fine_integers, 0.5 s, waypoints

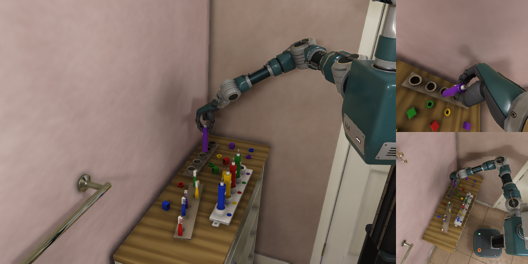R 489 -542 1027, 0 0 -100, 88 -48 0, 19, tips 15 28 124, 24 61 125, 6 62 125, -10 40 58, -21 40 53. Base. Camera 489 792 1703, 2 -89 -46, -100 -3 1
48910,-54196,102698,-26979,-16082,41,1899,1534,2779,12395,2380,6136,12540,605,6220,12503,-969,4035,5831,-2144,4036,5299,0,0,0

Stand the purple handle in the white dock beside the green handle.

45735,-52049,103074,-21520,-22816,68,399,1718,4852,11804,2212,5187,12253,589,5182,12108,-970,4158,5594,-2135,4110,5131,-4,-12,2
